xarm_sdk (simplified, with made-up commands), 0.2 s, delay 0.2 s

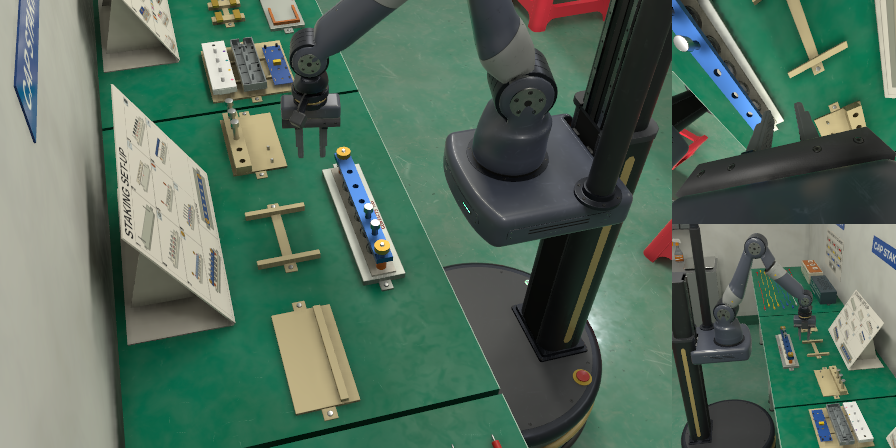R 447 -84 935, 1 1 -100, 98 -19 1, 32. Base. Camera 698 1082 1925, -18 -68 -71, -97 25 0
arm.set_servo_cartesian([447.0, -84.0, 934.9, 179.7, -0.6, 78.9])
arm.set_gripper_position(247)
base.move(0.0, 0.0, 0.0)

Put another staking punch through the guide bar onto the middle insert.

arm.set_servo_cartesian([498.4, -172.4, 934.3, 179.5, 0.0, 69.6])
